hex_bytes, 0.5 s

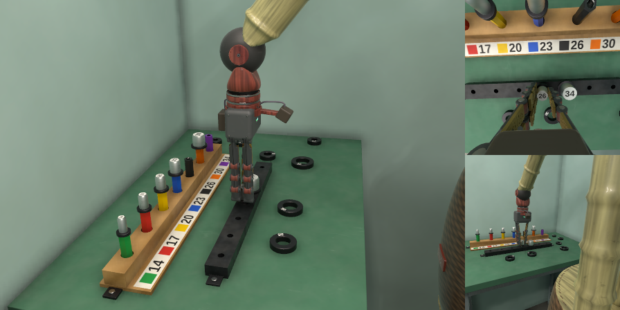R 12 410 770, -1 100 0, 25 1 97, 24. Camera 1268, -1 40 92, 100 3 0

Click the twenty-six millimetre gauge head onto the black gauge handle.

B29996547800800800E43
